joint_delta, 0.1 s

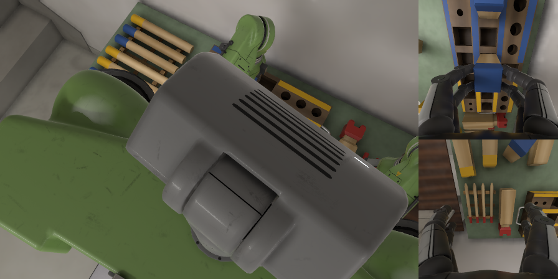R joints 15 -39 67 86 118 150 14, 369 -273 221, 0 0 -100, 0 100 0, 126, tips 18 -74 147, 18 74 147, -18 74 147, -18 -74 147. L joints -5 -9 46 69 130 134 -47, 488 163 165, 0 1 -100, 100 -4 0, 42, tips 19 28 146, 18 -29 146, -18 -29 146, -18 29 146. Torso joints 841. Base. Camera -6 -10 1199, 26 17 -95, 49 -87 -2

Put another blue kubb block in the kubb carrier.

L500502489502509487509485t500477492i500533487m500533487r500468487 B500500500
